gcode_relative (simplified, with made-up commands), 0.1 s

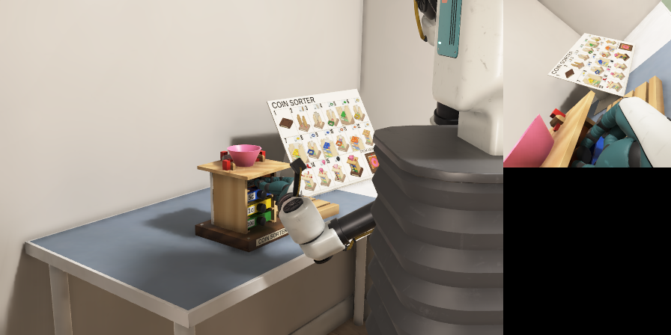R 303 -513 139, 72 -69 2, -69 -72 0, 5, tips 16 33 124, 15 63 125, 7 45 63, -10 43 56, -22 42 51. Base. Camera 349 850 516, -1 -97 -24, -100 2 -1

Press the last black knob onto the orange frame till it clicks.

G91 G1 X-1.7 Y1.2 Z0.1 A0.0 B0.0 C0.0 S0.0
